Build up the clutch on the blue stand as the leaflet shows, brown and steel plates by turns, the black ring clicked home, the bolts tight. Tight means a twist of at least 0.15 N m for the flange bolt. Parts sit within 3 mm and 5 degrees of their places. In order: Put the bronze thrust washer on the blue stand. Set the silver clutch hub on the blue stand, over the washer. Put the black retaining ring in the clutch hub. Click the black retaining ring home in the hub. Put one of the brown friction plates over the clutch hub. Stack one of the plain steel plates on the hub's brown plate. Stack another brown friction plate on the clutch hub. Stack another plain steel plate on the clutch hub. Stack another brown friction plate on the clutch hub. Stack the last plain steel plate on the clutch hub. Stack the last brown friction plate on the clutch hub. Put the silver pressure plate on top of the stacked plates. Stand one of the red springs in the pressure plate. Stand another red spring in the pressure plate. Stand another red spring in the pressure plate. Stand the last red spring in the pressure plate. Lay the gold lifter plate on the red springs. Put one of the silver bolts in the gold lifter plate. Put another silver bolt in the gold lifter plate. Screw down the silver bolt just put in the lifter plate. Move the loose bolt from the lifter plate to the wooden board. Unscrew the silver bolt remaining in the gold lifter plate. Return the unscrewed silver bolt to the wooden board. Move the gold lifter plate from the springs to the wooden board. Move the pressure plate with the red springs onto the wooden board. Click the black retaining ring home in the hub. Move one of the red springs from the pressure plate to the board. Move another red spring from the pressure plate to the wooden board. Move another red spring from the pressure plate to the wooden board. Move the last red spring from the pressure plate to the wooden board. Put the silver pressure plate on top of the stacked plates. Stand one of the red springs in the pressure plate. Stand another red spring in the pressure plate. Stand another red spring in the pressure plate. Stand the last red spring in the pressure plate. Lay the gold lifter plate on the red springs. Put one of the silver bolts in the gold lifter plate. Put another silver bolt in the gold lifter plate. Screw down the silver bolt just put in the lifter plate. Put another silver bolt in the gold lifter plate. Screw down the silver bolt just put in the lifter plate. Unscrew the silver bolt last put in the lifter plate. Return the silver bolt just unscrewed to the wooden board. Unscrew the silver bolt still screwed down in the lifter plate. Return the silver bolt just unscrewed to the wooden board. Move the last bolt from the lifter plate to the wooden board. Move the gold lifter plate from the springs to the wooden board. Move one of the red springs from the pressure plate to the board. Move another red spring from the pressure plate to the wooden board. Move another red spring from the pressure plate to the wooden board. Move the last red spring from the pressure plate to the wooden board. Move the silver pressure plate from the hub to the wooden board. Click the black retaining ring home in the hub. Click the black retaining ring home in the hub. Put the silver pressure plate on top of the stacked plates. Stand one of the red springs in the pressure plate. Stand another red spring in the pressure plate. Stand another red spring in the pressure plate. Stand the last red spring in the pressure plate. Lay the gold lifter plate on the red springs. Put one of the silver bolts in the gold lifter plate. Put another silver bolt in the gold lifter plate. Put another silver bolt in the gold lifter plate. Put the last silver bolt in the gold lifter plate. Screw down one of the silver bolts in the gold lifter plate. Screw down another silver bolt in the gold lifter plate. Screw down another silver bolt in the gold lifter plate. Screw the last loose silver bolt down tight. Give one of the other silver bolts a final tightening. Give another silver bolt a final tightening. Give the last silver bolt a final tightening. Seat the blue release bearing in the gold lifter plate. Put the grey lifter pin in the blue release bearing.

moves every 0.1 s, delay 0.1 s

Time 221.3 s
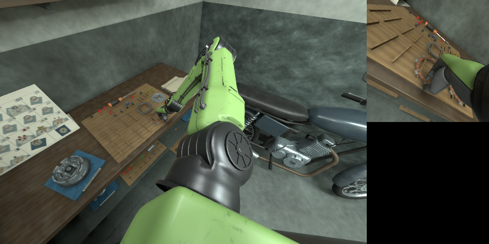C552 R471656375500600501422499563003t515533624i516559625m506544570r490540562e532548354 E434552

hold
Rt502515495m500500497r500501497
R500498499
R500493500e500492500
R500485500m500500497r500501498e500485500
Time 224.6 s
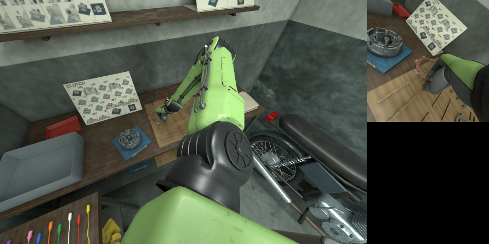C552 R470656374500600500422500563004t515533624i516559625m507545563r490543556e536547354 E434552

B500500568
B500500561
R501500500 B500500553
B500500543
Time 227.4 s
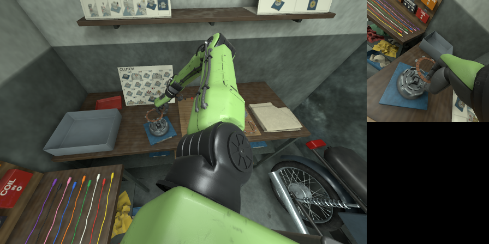C552 R471644380498600500403498477004t515533624i516559625m507545563r490543556e531545354 E434552

R503491501500488500500
R502494500500492500500
R501496499500495500500
R501498500500497500500
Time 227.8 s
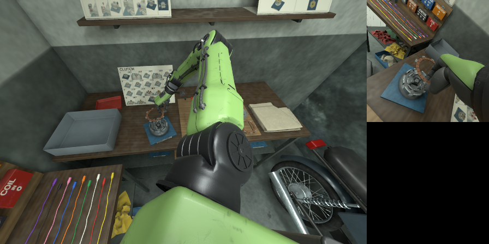C552 R472641380498600499408498461004t515533624i516559625m507545563r490543556e528543355 E434552

hold
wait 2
R500501500
R500508500e500508500
R499516499e500517500
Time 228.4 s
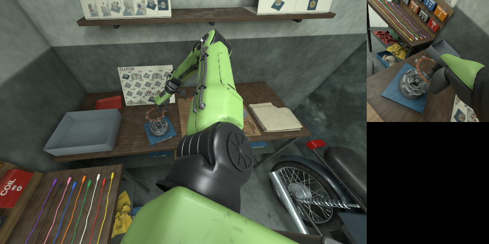C552 R472641380498600500408498460004t515533624i516559625m507545563r490543556e527543355 E434552

R499524500e500522500
R499527501e500523500
R500526501e500523500
R499524500e500522500
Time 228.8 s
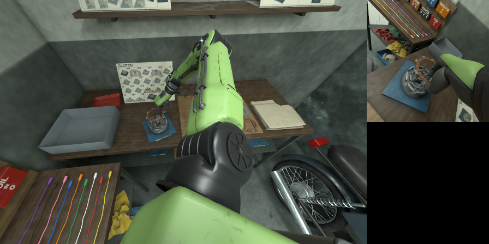C552 R472642380498600500408498460004t515533624i516559625m507545563r490543556e527543355 E434552

R499522500e500522500
R499518501e500521500
R499509501e500513500
hold
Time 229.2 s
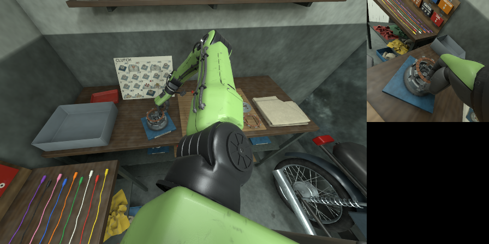C552 R472641380498600500408498460004t515533624i516559625m507545563r490543556e527543355 E434552

R500499499
hold
hold
hold
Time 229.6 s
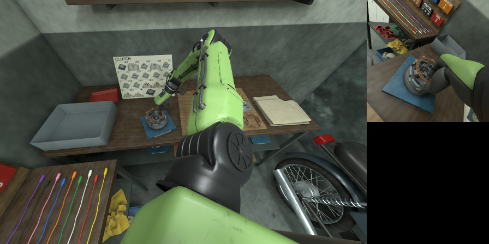C552 R472641380498600499408498460004t515533624i516559625m507545563r490543556e527543355 E434552

hold
hold
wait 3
R501501500500499500500
hold
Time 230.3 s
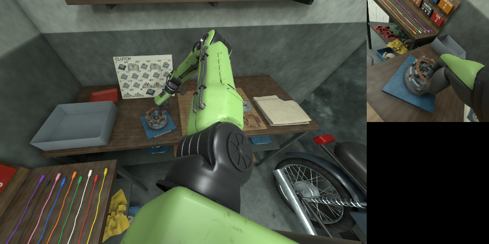C552 R472641380498600499408498460004t515533624i516559625m507545563r490543556e527543355 E434552

hold
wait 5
R500501500
R500502500
R499502500
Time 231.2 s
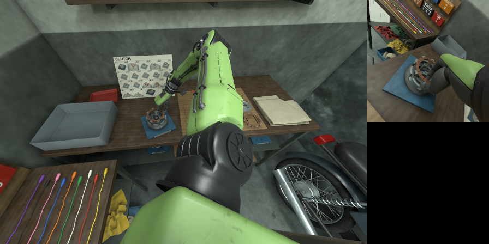C552 R472641380498600499409498459004t515533624i516559625m507545563r490543556e527543355 E434552

R499503500
R500503500
R500503500
R500504499
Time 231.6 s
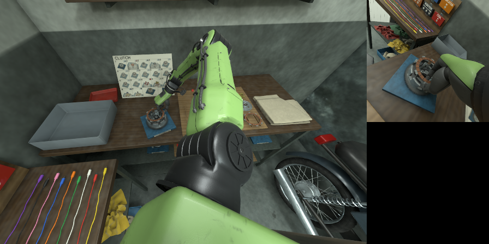C552 R472641380498600499409498459004t515533624i516559625m507545563r490543556e527543355 E434552

R500505499
R500505500
R500505500
R500504500e500504500
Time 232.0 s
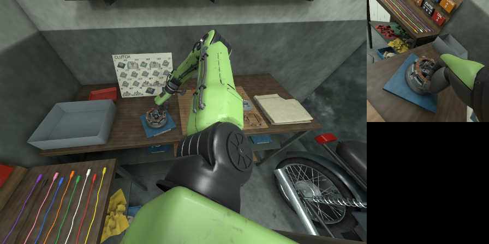C552 R472641380498600499409498459004t515533624i516559625m507545563r490543556e527543355 E434552

R500505500e500504500
R500505500e500505500
R499504500e500504500
R499504500e500503500
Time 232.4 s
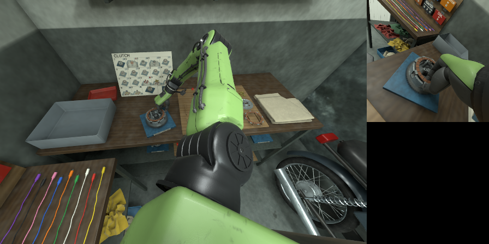C552 R472641380498600499409498459004t515533624i516559625m507545563r490543556e527543355 E434552

R500504499
R500504499
R500504500
R500503500
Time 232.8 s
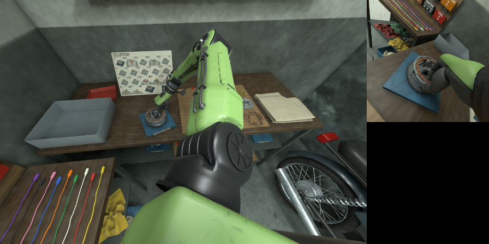C552 R472641380498600499409498459004t515533624i516559625m507545563r490543556e527543355 E434552

R500502500
hold
hold
R500501500500500500500
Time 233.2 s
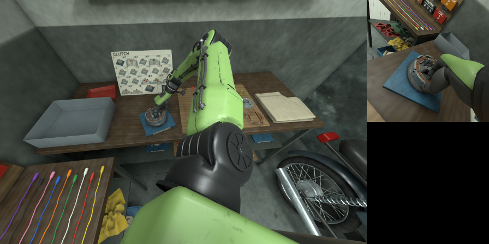C552 R472641380498600500409498459004t515533624i516559625m507545563r490543556e527543355 E434552

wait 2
Rt501510497i502490497
Rt500503499i500497499
Rt500499500i500501500
Rt500498500i499502500
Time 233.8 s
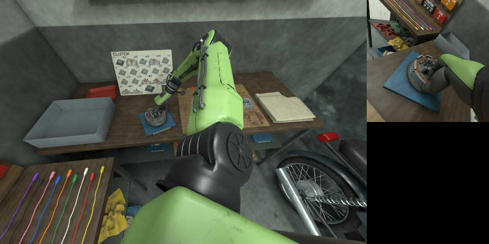C552 R472641380498600500409498459004t515533624i516560626m507545563r490543556e527543355 E434552

Rt500497500i499504500
Rt500496500i499505500m500500501r500500501
Rt500495500i499508500m500501503r500498505
Rt500497500i499508500m500500505r500499505
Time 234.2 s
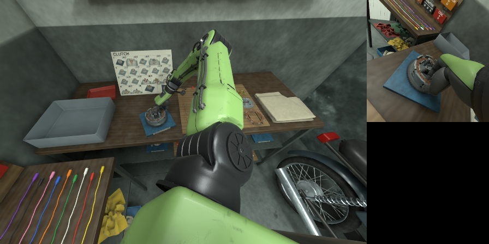C552 R472641380498600500409498459009t515529624i515561625m507545563r490543556e527543355 E434552

Ri500507500m500499505r500499505
Ri500501500m500497506r500499506
Ri500499500
Ri500497500m500499504
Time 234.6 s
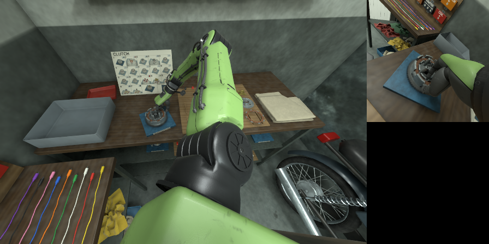C552 R472641380498600500409498459015t515526624i515570625m507544569r490541562e527543355 E434552

Ri500498500
Rr500500501
Rm499501501
Rm499501501
R499496500e500496500
R499489500e500489500
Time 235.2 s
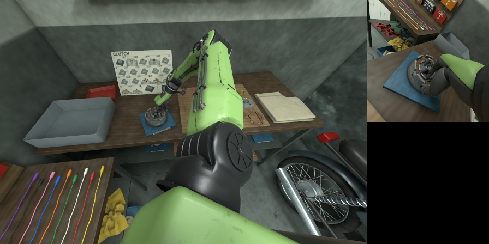C552 R472641380498600500409498459014t515526624i515568625m506543574r490540566e527543355 E434552

R500481499e500482500
R501475499e500478500
R501472499e500477500
R500474499e499477500
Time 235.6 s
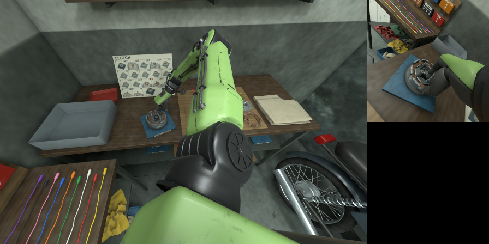C552 R472640381498600499409498459014t515526624i515568625m506543574r490540566e527544355 E434552

R500475499e499477500
R501476499e500478500
R501476499e500478500
R501476499e500478500
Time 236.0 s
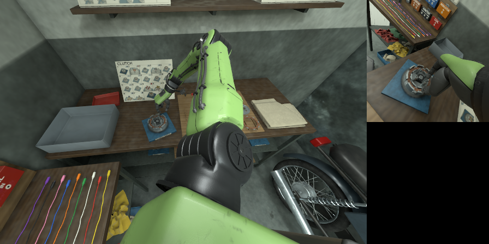C552 R472640381498600499409497459014t515526624i515568625m506543574r490540566e527544355 E434552

R501480499e500479500
R501487498e501483500
hold
hold
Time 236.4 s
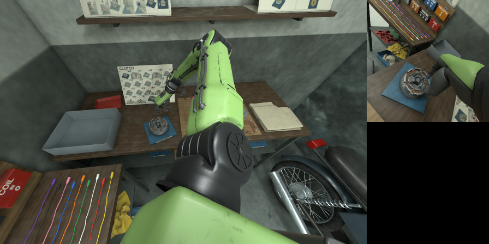C552 R472641380498600500409498459014t515526624i515568625m506543574r490540566e527544355 E434552

hold
hold
hold
Ri500501500
Rt500494501i499507501
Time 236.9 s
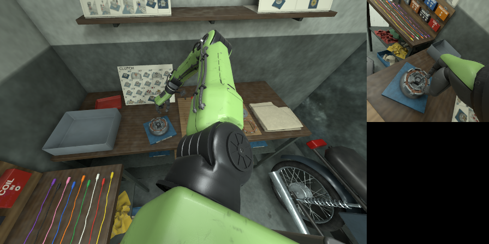C552 R472641380498600500409498459014t515526624i515568625m506543574r490540566e527543355 E434552

Rt500482502i499520502
Rt500469501i500531500
Rt501468498i501529497
Ri501518496
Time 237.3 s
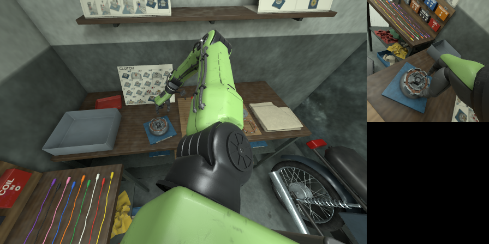C552 R472641380498600500409498459041t514509627i514588628m506544574r490540566e527543355 E434552

hold
Rt500496499
hold
hold
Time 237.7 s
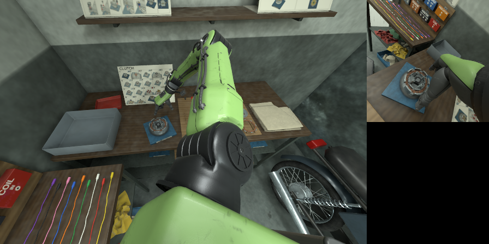C552 R472641380498600500409498459070t515488623i515602625m506544574r490540566e527543355 E434552

R507504505500504500500t500506502i500493501
R516508510499508500500t500513502i500488501
R526512515498513500500t500513501i500490500
R532515518498516501500t500511500
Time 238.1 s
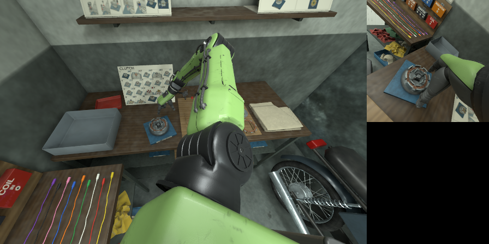C552 R477644383498600499406498467058t515495625i515592627m506544574r490540566e530545355 E434552

R535516519498517501500i500494490
R535515519498518500500i500490484
R536514518498518500500t500500497i501489483
R536514517498518500500t500504493i501491490
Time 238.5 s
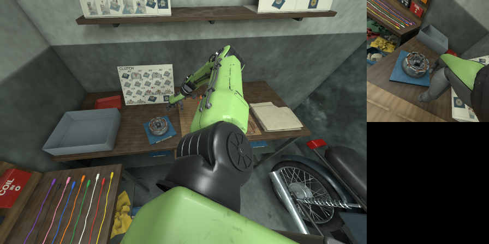C552 R492650391496600496400496493043t515504625i515581614m506544574r490540566e540553352 E434552

R537513516498518500500t500510486i501490497
R537512516498517500500t500511484i500495500
R538512515499517500500t501510488i501495500
R538511514499518500500t501509494i501496500
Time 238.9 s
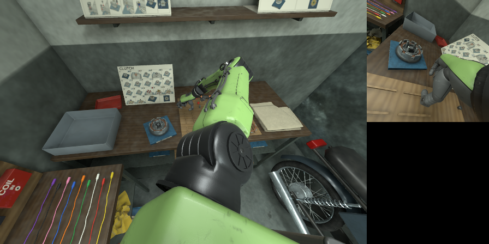C552 R508656398494600494402496519027t516515610i517571608m506544574r490540566e549560349 E434552

R538511513498518500500t501510498
R538510512498518500500t500501499i500498499
R539509511498518500500t500501499i500496498m500500498r500500498
R539508510498518500500i500499500m500500501r499500500
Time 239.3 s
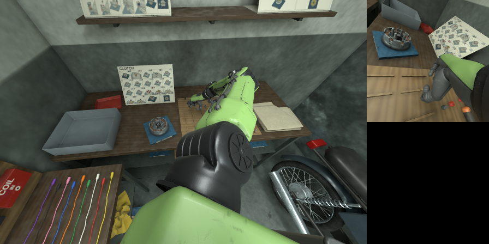C552 R525660404492599493411496545018t517523606i517567608m506544574r490540566e556567344 E434552

R539508509498518500500t501503500m500500501r500500501
R539507507498518500500t501504501i500501501r500500501
R540506506498517500500t500501500i500498499
R540505505498517500500t500504499i501495498m500500497r500500497
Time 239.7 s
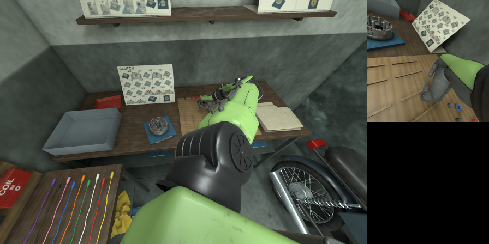C552 R542663407490599492426498568015t517525607i518567608m506543574r490540566e561572340 E434552

R540506503498518500500t500501500i500501500m501500500r501500500
R540507500498518500500m500500501r500500501
R540509497499518500500
R539511494499518500500
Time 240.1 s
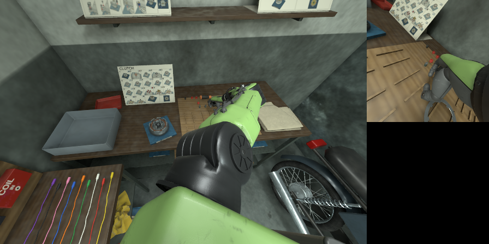C552 R559666408487599492447500585013t517527606i518567607m506543574r490540566e564577336 E434552

R538514491498518500500
R537516488498517499500
R533517486498516499500
R528515486499514499500
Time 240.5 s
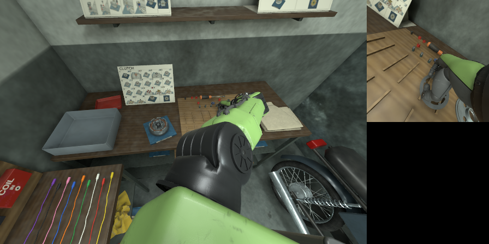C552 R576672403486599493471502596014t517527607i518567608m506543575r490540566e568582331 E434552

R521512489499510499500
R514509492499507499500
R508506495499505499500
R505503497499503499500
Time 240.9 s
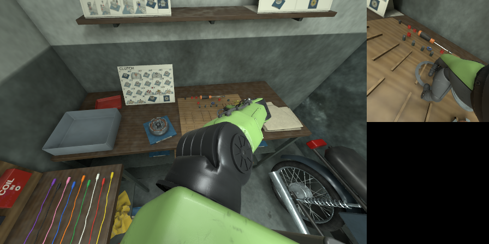C552 R584677399486599494486504599014t517527607i518567608m506543575r490540566e570586327 E434552

R503501498
hold
hold
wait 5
R500506499501501499500
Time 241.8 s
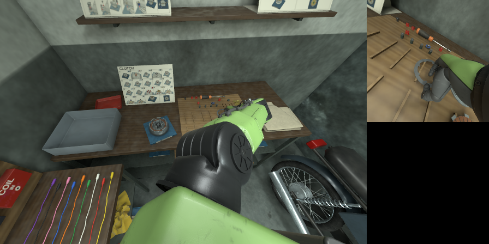C552 R585678398486599494487504599014t517527607i518567608m506543575r490540566e571586327 E434552

R500511498503501499500
R499511498503501499500
R499507500502501499500
R499504500
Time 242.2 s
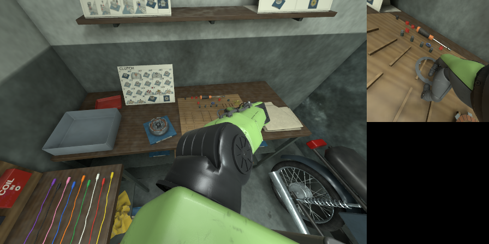C552 R585681398487599497489502599014t517527607i518567608m506543575r490540566e570589325 E434552

hold
hold
Rt500504500i500496500
Rt500505500i500495500
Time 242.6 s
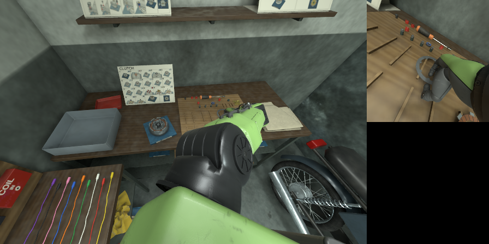C552 R585682398488599498489501599014t517527607i518567608m506543575r490540566e570590325 E434552

Ri500495500
Ri500495500
Ri501495500
Rt500502500i501495500
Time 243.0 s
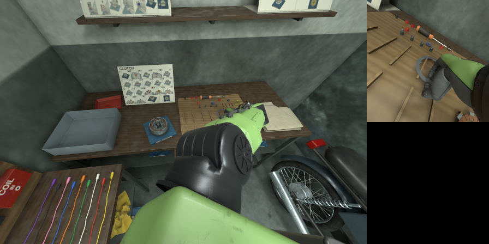C552 R585682398488599498489501599006t517532607i518561608m506543574r490540566e570590325 E434552

Rt500503500i501495500
Rt500503500i500495500
Rt500500499i500498499m500500499r500500499
Rt501503497i501496497m500500497r500500497
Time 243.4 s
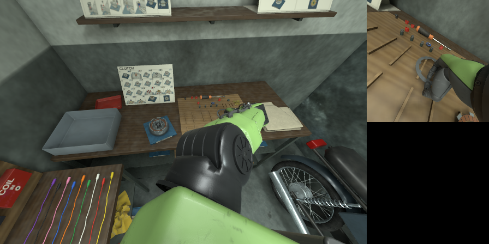C552 R585682398488599498489501599003t517533607i518558609m506543574r490540566e570590325 E434552

Ri501497497
Rt501505498i501496498m500500497r500500497
Rm500500497r500500497
R500500500m500500497
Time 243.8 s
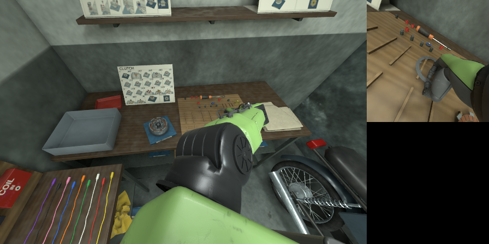C552 R585682398488599498489501599002t518533606i519558608m506543571r490540563e570590325 E434552

Rm500500497r500500497
R500499500
R500495500499499501500m500500497r500501497
R500490501498497501500
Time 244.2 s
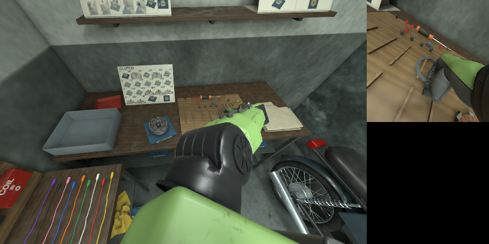C552 R585682398488599497489501599002t518533607i519558608m506543568r490540560e570590325 E434552

R500488500498494500500
R498489500499491500500m500501498r500501499
R494489501500487499500
R487490502501484499500
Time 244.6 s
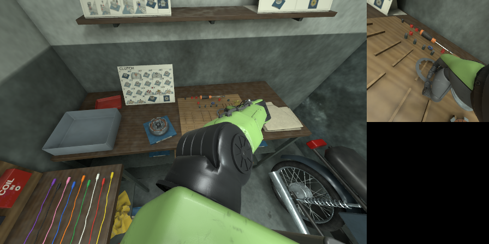C552 R584677398488599494479503598002t518534606i519558609m506544565r490542558e570587327 E434552

R479491502500482499500
R472491503500482499500
R468491503500482500500
R465491502500481500500
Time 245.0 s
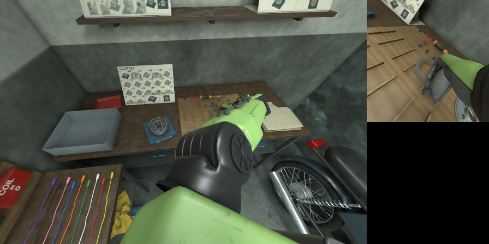C552 R575673399492599492454503589002t518534606i519558609m506544564r490542557e569583329 E434552

R463491501500481500500
R461491501500482500500
R460491500500482500500
R459490499500482499500
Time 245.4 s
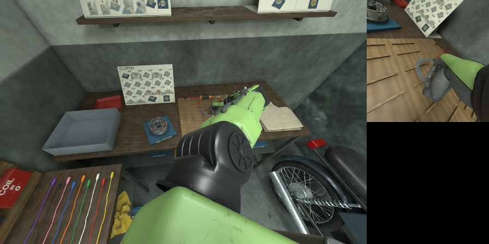C552 R558670400494599490431503572002t518534606i519558609m506544564r490542557e567577334 E434552

R457489498499481499500t500502499
R456488497500481500500
R456487497500482500500
R456486496499482500500
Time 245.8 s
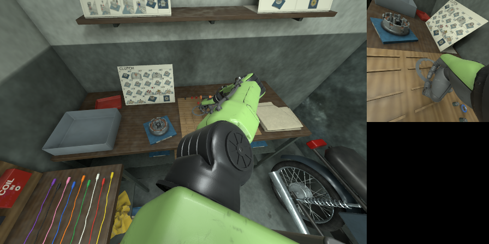C552 R540665399498599489413504550002t518534606i519558609m506544564r490542557e562570340 E434552

R455486494499481500500
R455485493499481500500
R455484492500482500500
R454483491500482500500
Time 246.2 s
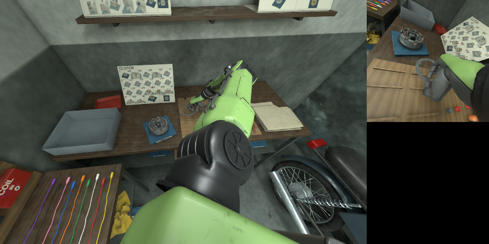C552 R521659397503599488403505524002t518534606i519558609m506544564r490542557e553562347 E434552

R454482489499482500500
R454481488499481500500
R454480488499481499500
R454480487499482499500
